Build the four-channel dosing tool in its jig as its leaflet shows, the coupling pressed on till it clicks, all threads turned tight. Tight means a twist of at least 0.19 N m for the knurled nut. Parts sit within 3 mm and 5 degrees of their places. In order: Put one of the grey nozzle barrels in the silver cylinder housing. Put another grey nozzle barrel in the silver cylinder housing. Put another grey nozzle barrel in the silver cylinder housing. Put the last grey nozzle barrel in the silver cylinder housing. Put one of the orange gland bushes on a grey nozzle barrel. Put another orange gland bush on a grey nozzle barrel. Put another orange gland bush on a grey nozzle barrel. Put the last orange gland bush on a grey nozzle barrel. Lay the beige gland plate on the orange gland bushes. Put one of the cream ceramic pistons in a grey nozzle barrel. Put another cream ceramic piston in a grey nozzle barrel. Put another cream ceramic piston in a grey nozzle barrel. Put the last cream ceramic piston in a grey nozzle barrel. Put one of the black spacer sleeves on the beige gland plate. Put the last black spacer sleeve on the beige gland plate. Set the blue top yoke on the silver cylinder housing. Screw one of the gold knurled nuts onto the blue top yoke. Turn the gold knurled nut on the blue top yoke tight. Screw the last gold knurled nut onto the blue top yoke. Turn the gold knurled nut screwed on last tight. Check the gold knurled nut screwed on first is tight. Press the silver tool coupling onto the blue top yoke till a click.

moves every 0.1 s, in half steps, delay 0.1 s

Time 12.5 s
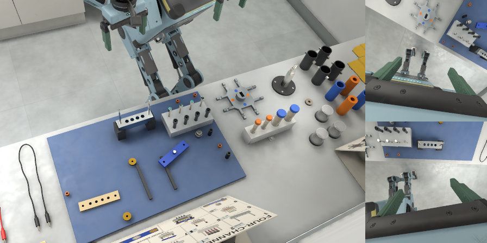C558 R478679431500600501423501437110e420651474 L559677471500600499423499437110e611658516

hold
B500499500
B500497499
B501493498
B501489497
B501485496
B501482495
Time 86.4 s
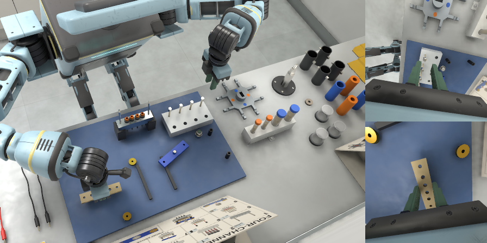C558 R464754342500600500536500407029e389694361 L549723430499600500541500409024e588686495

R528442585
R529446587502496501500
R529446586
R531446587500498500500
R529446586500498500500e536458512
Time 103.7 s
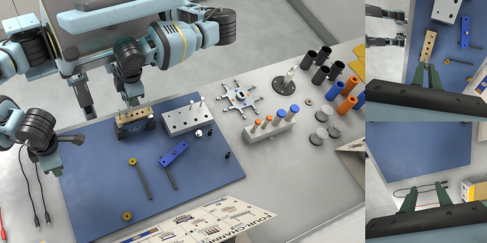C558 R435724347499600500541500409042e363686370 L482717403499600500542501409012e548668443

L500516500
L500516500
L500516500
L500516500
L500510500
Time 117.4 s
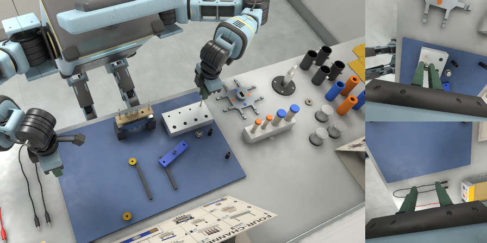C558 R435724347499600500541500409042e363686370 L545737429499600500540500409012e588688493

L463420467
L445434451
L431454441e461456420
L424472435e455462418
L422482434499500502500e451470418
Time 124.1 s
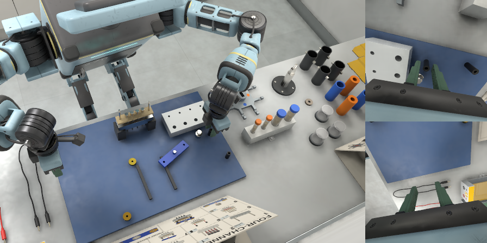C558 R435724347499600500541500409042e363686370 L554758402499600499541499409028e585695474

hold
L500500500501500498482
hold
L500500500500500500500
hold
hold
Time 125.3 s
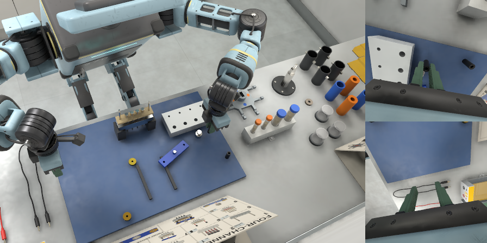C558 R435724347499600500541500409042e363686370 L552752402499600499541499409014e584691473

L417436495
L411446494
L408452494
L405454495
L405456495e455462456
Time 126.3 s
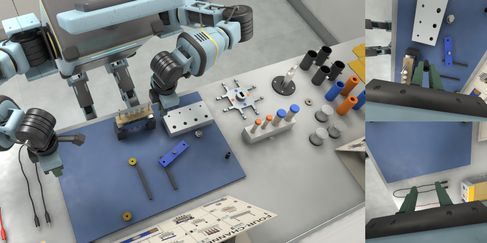C558 R435724347499600500541500409042e363686370 L506724400500600500542500409014e563672452

L404456493e431470464
L404462493502500501500e427472466
L405470495
L420490497
L450514496
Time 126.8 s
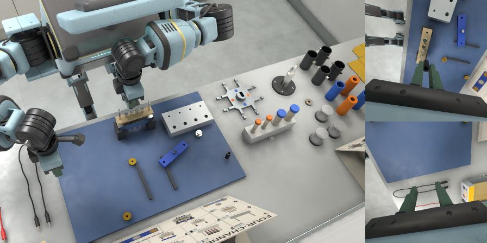C558 R435724347499600500541500409042e363686370 L480713399500600501542501409014e543664442

L479522498
L496514500
hold
L500500500
hold
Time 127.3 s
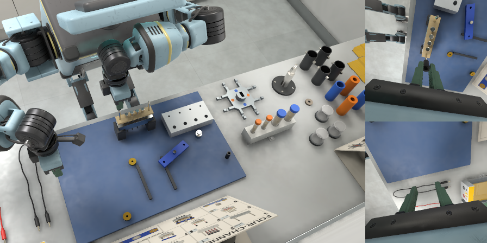C558 R435724347499600500541500409042e363686370 L473716399499600500542501409014e539664440

L500502500
L500508500499500502500
L500514500
L501516498
L498526499
L498540499
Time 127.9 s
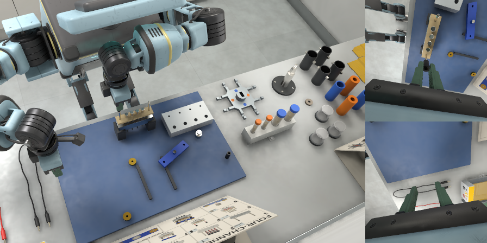C558 R435724347499600500541500409042e363686370 L473718399499600500542501409014e539666439

L500552500
L500554500
L498546499
L498528499
L498512499
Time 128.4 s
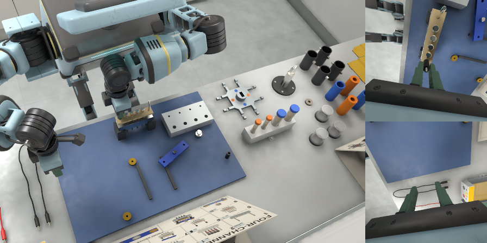C558 R435724347499600500541500409042e363686370 L473731399499600500542501409014e540671437

hold
hold
hold
L500500500500500500514
hold
hold
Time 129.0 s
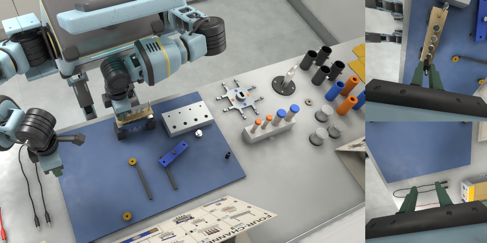C558 R435724347499600500541500409042e363686370 L473732399499600500542501409018e541672436

L501500498
L501496498
L503478499e498482508
L508454502
L529434502
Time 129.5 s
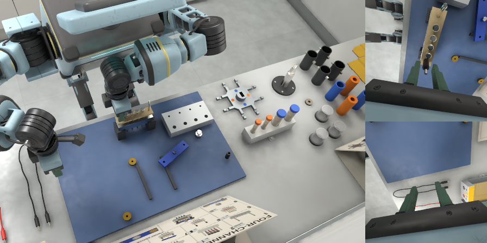C558 R435724347499600500541500409042e363686370 L473730398499600500542501409028e540670437

L553428498
L582454495
L601490497
L608520496
L605532494499502497500e565524539
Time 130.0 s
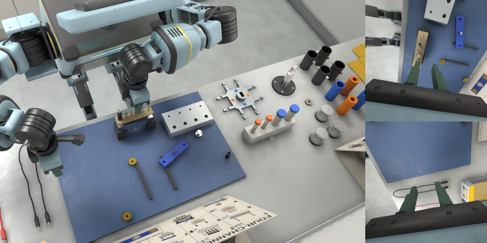C558 R435724347499600500541500409042e363686370 L490718398499600500542500409028e551667445

L604538491e559526538
L603538489e555528538
L604540487
L601538483
L602538479
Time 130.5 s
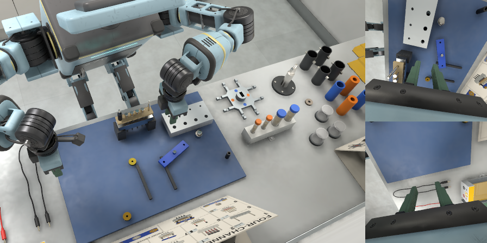C558 R435724347499600500541500409042e363686370 L518727395499600499541500409028e567675455

L601538476
L600538474
L599538471
L599538466
L597540465
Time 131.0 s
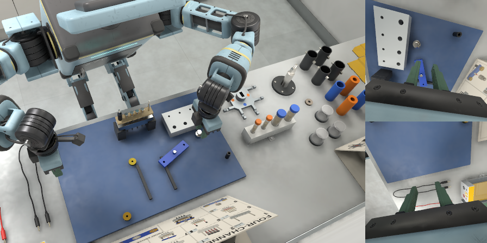C558 R435724347499600500541500409042e363686370 L545738388499600499541500409028e575685459

L593542465
L587542469e496522486
L562540476
L534536486
L513522493
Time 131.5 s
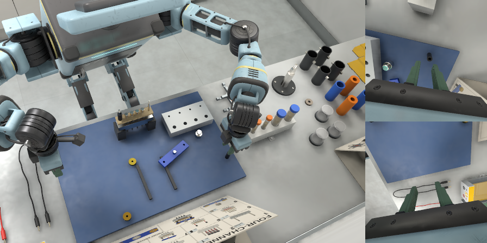C558 R435724347499600500541500409042e363687370 L568749379500600499541499409028e575692457

L504508497
hold
hold
L500512500
L499524502
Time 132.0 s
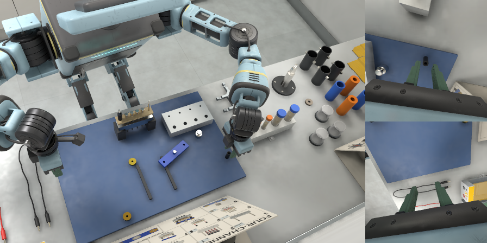C558 R435724347499600500541500409042e363687370 L570752379500600499541499409028e575694456

L499530502500498500500
L499526502499498502500
L499516502
hold
hold
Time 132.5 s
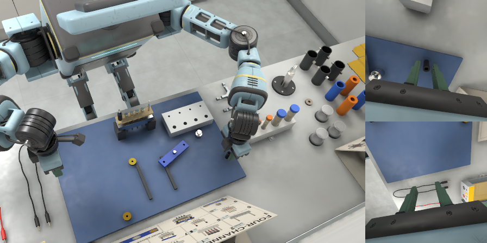C558 R435724347499600500541500409042e363687370 L570758379499600498541499409028e575697456

L500498500500500500482
hold
hold
hold
L500496500
L495478502
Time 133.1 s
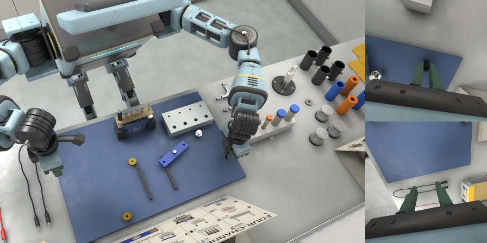C558 R435724347499600500541500409042e363687370 L570757379499600498541499409014e575697456

L486454504
L463436514
L440426525
L422430531
L413440536e496456512
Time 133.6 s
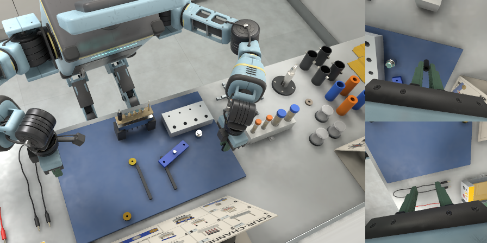C558 R435724347499600500541500409042e363687370 L562745382499600498541498409014e576690459

L408446537
L405448538502500501500
L405452538
L405450538
L403450537
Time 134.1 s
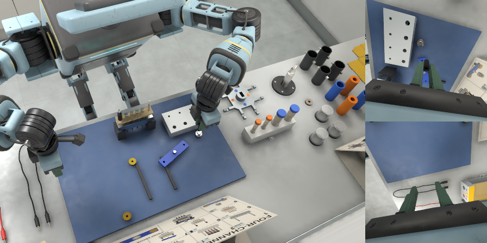C558 R435724347499600500541500409042e363686370 L538730393499600499541499409014e574680461

L403450537e472458490
L404450536e465454486
L406452536
L403458537
L408470537
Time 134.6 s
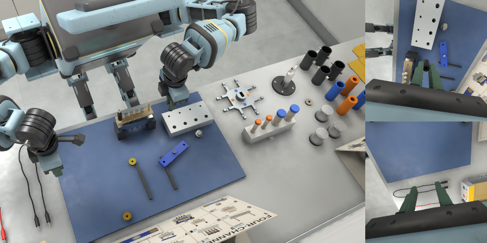C558 R435724347499600500541500409042e363686370 L512717403499600499542500409014e566669458

L431496527
L460518515
L484520505
hold
hold
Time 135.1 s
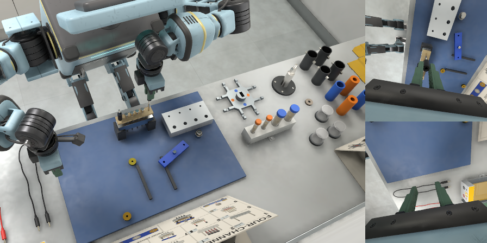C558 R435724347499600500541500409042e363686370 L497716409499600500542500409014e560665454

hold
L500504500
L500510500502500501500
L500516500
L500520500e503504499
L500534500e504508497
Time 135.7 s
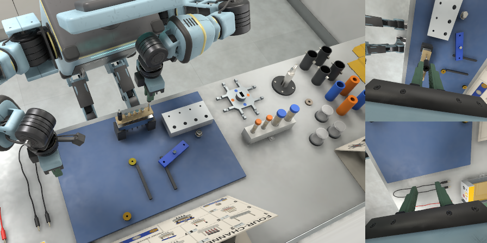C558 R435724347499600500541500409042e363686370 L497718409499600501542501409014e560667453

L500546500e505516494
L501556498e509524491
L501552498e507524490
L500536500e504516493
L498518499e502508496
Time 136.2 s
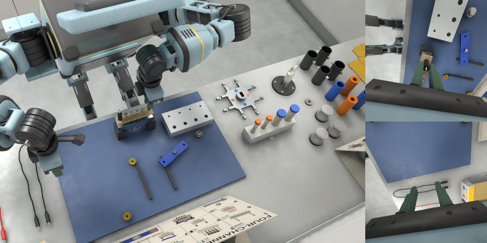C558 R435724347499600500541500409042e363686370 L497730409498600501542501409014e562671451

L498508499e497502496
hold
hold
hold
L501502498500500500531
hold
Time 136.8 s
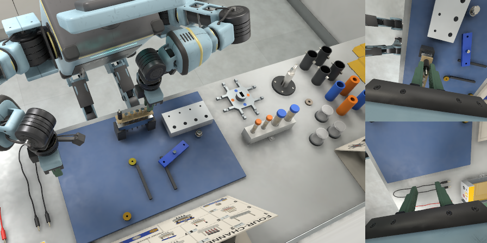C558 R435724347499600500541500409042e363686370 L497732409499600501542501409014e562672451

hold
hold
hold
hold
L506490501
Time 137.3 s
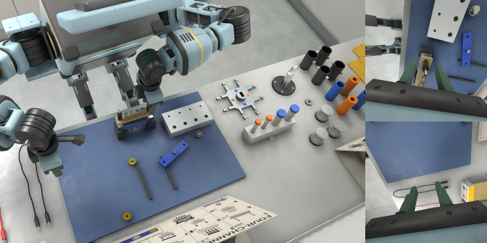C558 R435724347499600500541500409042e363686370 L497732409499600501542501409045e562672451

L520476504
L548478503
L580498499499496502500
L587520476499488502500
L572532441500480504500e518528505
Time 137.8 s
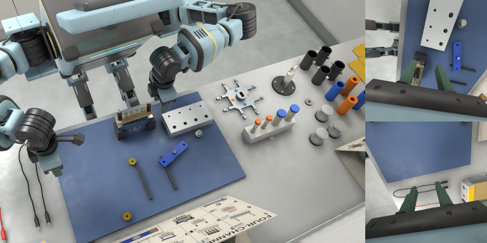C558 R435724347499600500541500409042e363686370 L509730409498600500544501410045e568673457

L550538413499474506500e498530478
L534542401497470505500e484530462
L524550404497470505500
L517566416496470507500
L511572440495476504500
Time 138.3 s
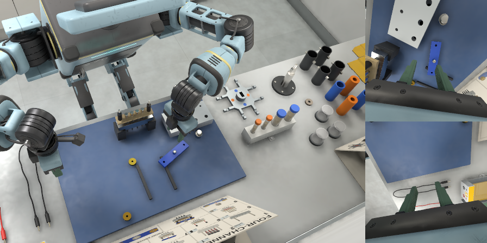C558 R435724347499600500541500409042e363686370 L520741386492600498565503424045e568682452

L505564469496484503500
L499542488497492501500
L499518497
L498504499
hold
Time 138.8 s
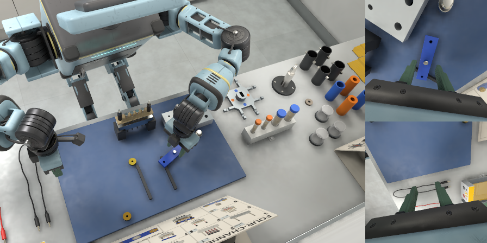C558 R435724347499600500541500409042e363686370 L522753379491599495572503431045e566690447

hold
L498516499
L496532498
L496538498
L496532498
L497520501
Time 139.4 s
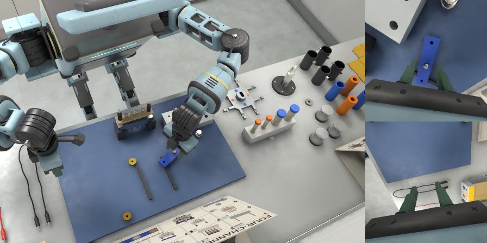C558 R435724347499600500541500409042e363686370 L521758379491599495572503431045e566692446

L499508502
hold
hold
L500500500500500500476
hold
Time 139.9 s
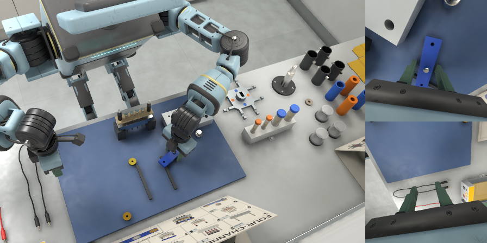C558 R435724347499600500541500409042e363686370 L521761379491599495572503431044e566694446

hold
hold
L500496500
L499478502500502500500e498480504
L495454504500504500500
L484428509499510497500
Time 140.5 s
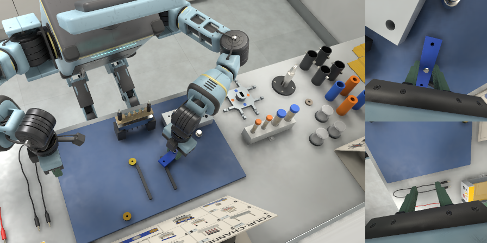C558 R435724347499600500541500409042e363686370 L521759380491599495572503430031e566692446

L471414521502516496500
L457410530503518495500
L445416536503518495500
L436426543502518496500
L433432546502518496500
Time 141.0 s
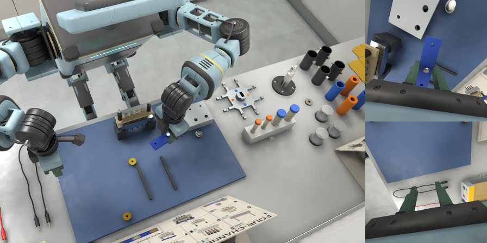C558 R435724347499600500541500409042e363686370 L512738386494600497562501421031e563680447

L430436547503518495500e466452496
L426436547503518495500e462450496
L425444548502518496500e460456495
L428456546502518496500
L448486534501512498500
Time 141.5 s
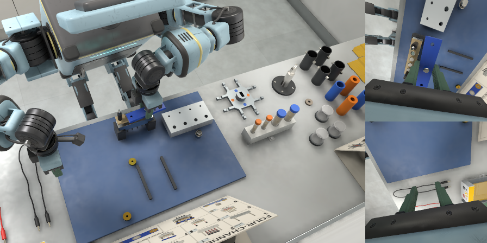C558 R435724347499600500541500409042e363686370 L493721399498600499548500412031e554668447

L469512520500506500500
L486516509
L497506501500502500500
hold
L500500500
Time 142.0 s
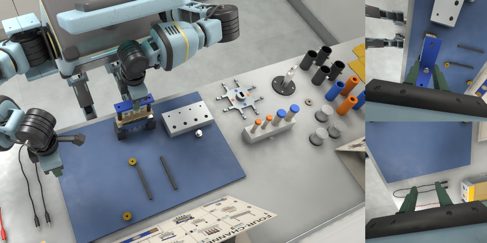C558 R435724347499600500541500409042e363686370 L485721404499600500542500409031e550666445

hold
L500506500
L500510500
L500512500
L500510500502500501500
L500512500505500507500
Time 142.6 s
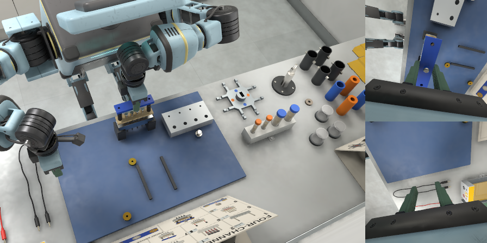C558 R435724347499600500541500409042e363686370 L485723404499600500542500409031e551667445

L501514498507500513500
L503516499
L500516500
L498514499498500495500
L498510499496500491500
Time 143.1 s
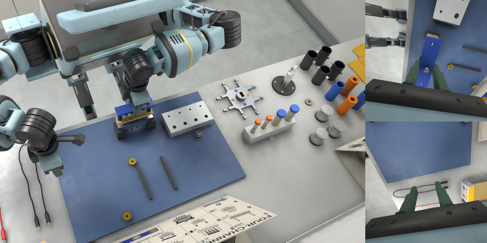C558 R435724347499600500541500409042e363686370 L485726404493600503541506409031e553671444

L500508500495500493500
L500508500497500494500
hold
hold
hold
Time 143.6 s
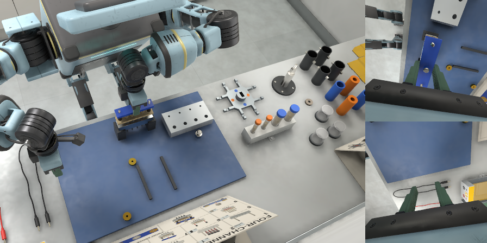C558 R435724347499600500541500409042e363686370 L485729404500600500541500409031e551670443

L500500500500500500513
hold
hold
hold
L500488500500496500500
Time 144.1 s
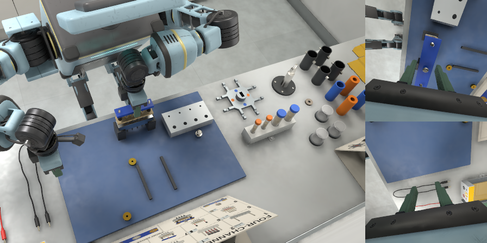C558 R435724347499600500541500409042e363686370 L485729404499600500541500409044e551670443

L498468499500490500500
L499446493500480500500
L501434485500470500500
L502432471500464500500e480482499
L502440458500462500500e474490489
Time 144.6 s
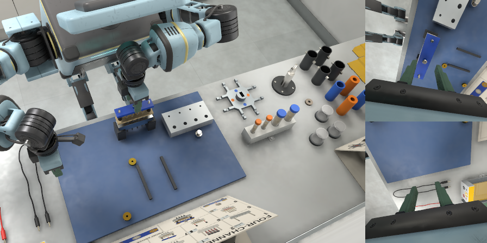C558 R435724347499600500541500409042e363686370 L485718402499600500554500416044e549665445

L502456445500462500500
L501472433500462500500
L502496428500462500500
L502518428500464500500
L501538437500464500500
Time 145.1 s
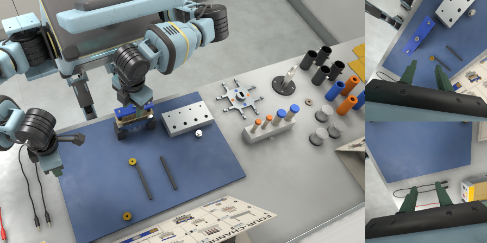C558 R435724347499600500541500409042e363686370 L485708387499600500580501440044e540664440

L500554448498462499500
L500566462498462499500
L499572472498462499500
L500574478498462499500
L499576484500464500500
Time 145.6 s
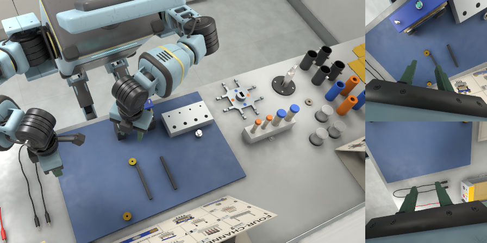C558 R435724347499600500541500409042e363686370 L485723374499600500596501471044e534671434

L499576488500464500500e498524490
L498578490498462499500
L499576493498462499500
L500576496499462502500
L499570497499468502500
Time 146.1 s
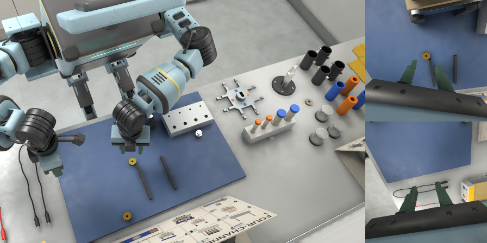C558 R435724347499600500541500409042e363686370 L485744371500600500600500506044e533679430

L498560499500478500500
L498540499500490500500
L500518500500496500500
hold
hold
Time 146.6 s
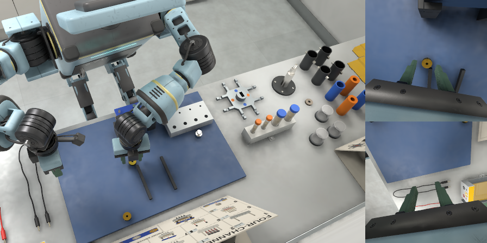C558 R435724347499600500541500409042e363686370 L485757370499600500597501524044e533685428

hold
L500510500500500500495
L502520501
L502524501
L503520499
L501512498
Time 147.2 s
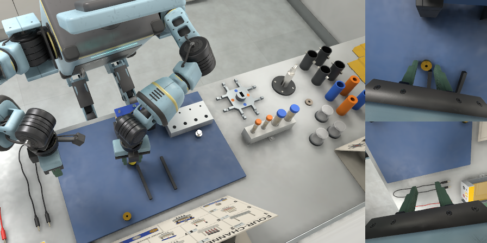C558 R435724347499600500541500409042e363686370 L485760370499600500597501524039e534687428

L500504500
hold
hold
L500500500498500499478
hold
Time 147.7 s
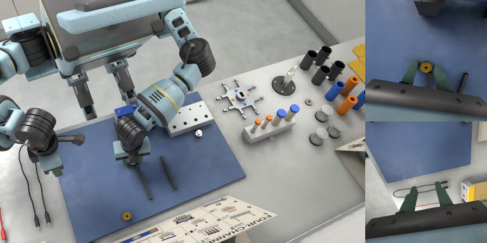C558 R435724347499600500541500409042e363686370 L485762370499600499597501524039e534687428

hold
hold
L500496500
L500476500500496500500
L500450500500488500504
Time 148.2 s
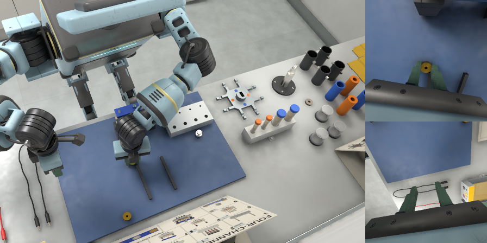C558 R435724347499600500541500409042e363686370 L485761370500600499597501524024e534687428

L500428504500476500500
L499414506502466501500
L496406512502462501500e491442518
L494406515500460500500
L491410522500462500500
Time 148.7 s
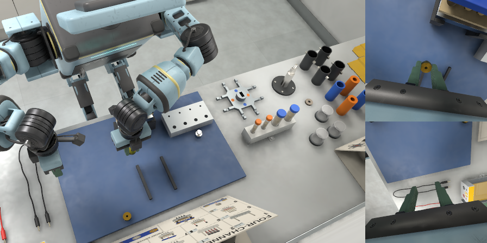C558 R435724347499600500541500409042e363686370 L485740372499600499587501549024e533676431

L488414527502462501500
L485418537502462501500e500456525
L480424546500460500500e512474520
L475438561500460500500e522492514
L471454568500462500500e522494514
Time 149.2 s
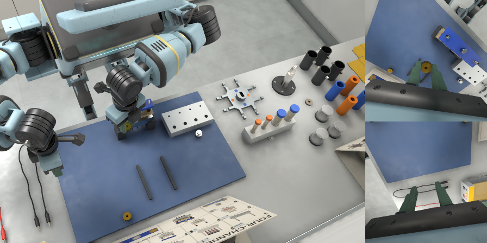C558 R435724347499600500541500409042e363686370 L481718382499600499563501577024e534664438

L468480574503462499500e519498510
L469502572502462501500e517500507
L479528548502472501500e515516497
L490540519500482500500e514532487
L495532504
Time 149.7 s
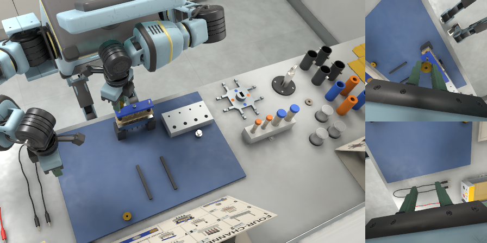C558 R435724347499600500541500409042e363686370 L474717398500600499537501593024e539664440

hold
hold
hold
L500506500502500501500
L498512499502498501500
